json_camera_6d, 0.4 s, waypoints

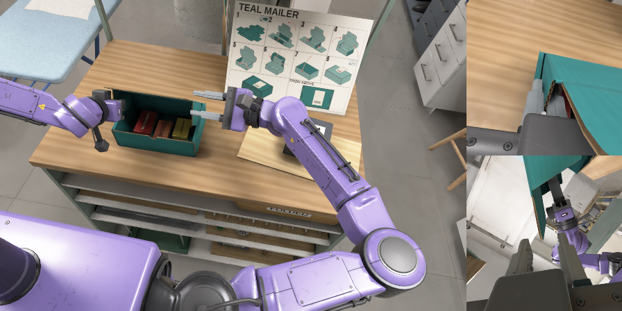R -83 -123 704, -95 -19 25, -16 98 14, 34. L -319 -144 833, 8 -29 95, 99 13 -4, 7. Camera 749, 6 -56 -83
{"right": {"position": [-0.083, -0.123, 0.704], "rotation": [0.268, -0.090, 0.959, -0.158, 0.978, 0.136], "gripper": 0.034}, "left": {"position": [-0.319, -0.144, 0.833], "rotation": [0.111, -0.947, -0.300, 0.991, 0.130, -0.042], "gripper": 0.007}}

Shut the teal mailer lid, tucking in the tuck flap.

{"right": {"position": [-0.110, -0.132, 0.715], "rotation": [0.269, -0.092, 0.959, -0.152, 0.979, 0.136], "gripper": 0.031}, "left": {"position": [-0.320, -0.145, 0.834], "rotation": [0.109, -0.947, -0.301, 0.991, 0.127, -0.043], "gripper": 0.006}}
